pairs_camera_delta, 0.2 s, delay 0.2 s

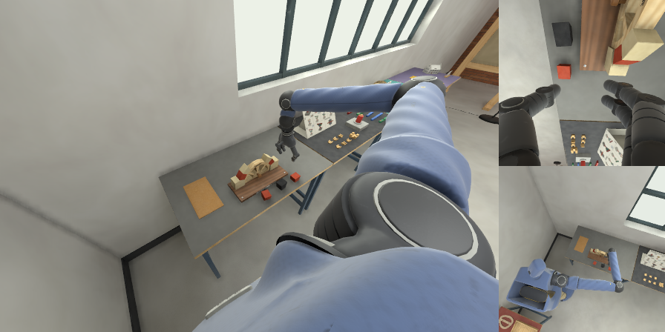R 236 -71 1025, 19 58 79, -57 -59 57, 74, tips 0 -49 176, 15 48 178, -15 48 178. Base. Head -40 45. Camera 876, 0 -70 -72

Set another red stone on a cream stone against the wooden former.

position x=+50 y=+68 z=+32 rotation rx=+6.2 ry=+5.9 rz=-6.2 grip=+1 thumb thumb_x=+0 thumb_y=-1 thumb_z=+0 middle middle_x=+0 middle_y=+0 middle_z=+0 | base forward=+0 left=+0 turn_left=+0.0
